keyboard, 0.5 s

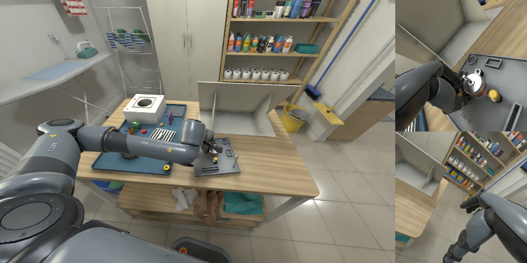R 489 141 133, 0 100 1, 25 -1 97, 96, tips 17 -13 122, 29 106 123, 6 107 125, -18 107 121. L 39 475 364, -1 100 0, -40 0 -92, 4, tips 16 -36 123, 24 -55 123, 6 -57 123, -14 -43 57. Base. Head 15 45. Camera 512, 0 71 70, 100 0 0

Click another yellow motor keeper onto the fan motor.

L> d1 r8 x4
